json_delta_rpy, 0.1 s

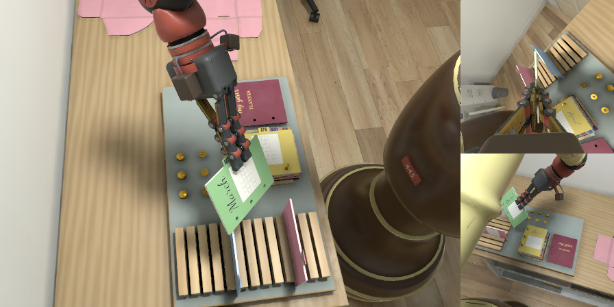R 574 -77 990, -18 64 -75, 60 -53 -60, 3. Base. Camera 670 167 1555, -14 -40 -91, -95 30 1

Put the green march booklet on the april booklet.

{"arm": {"position": {"x": -7.4, "y": -7.6, "z": -4.1}, "rotation": {"roll": 2.7, "pitch": 1.8, "yaw": -2.6}, "grip": 0.00}}
